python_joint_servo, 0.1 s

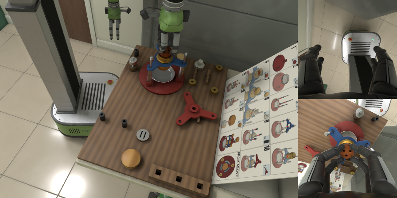R joints 24 -24 78 59 120 148 2, 430 -354 1023, 0 0 -100, -7 100 0, 12, tips 19 -13 145, 18 15 146, -18 15 145, -18 -17 146. L joints -16 -30 1 94 158 78 -96, 208 161 696, 0 0 -100, 0 -100 0, 126, tips 18 74 147, 18 -74 147, -18 -74 147, -18 74 147. Torso joints 830. Base. Camera 330 -929 1526, 6 58 -81, 100 -2 6
right.servo_j([0.423, -0.425, 1.361, 1.026, 2.098, 2.577, 0.036])
right.gripper.move(0.012)
right.move_thumb(0.019, -0.013, 0.145)
right.move_index(0.018, 0.015, 0.146)
right.move_middle(-0.018, 0.015, 0.145)
right.move_ring(-0.018, -0.017, 0.146)
left.servo_j([-0.279, -0.517, 0.023, 1.644, 2.758, 1.359, -1.676])
left.gripper.move(0.126)
left.move_thumb(0.018, 0.074, 0.147)
left.move_index(0.018, -0.074, 0.147)
left.move_middle(-0.018, -0.074, 0.147)
left.move_ring(-0.018, 0.074, 0.147)
torso.move(0.830)
base.move(0.000, 0.000, 0.000)

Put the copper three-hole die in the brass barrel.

right.servo_j([0.423, -0.419, 1.320, 1.049, 2.121, 2.548, 0.059])
right.gripper.move(0.000)
right.move_thumb(0.018, -0.006, 0.142)
right.move_index(0.018, 0.001, 0.140)
right.move_middle(-0.018, 0.003, 0.140)
right.move_ring(-0.018, -0.003, 0.140)
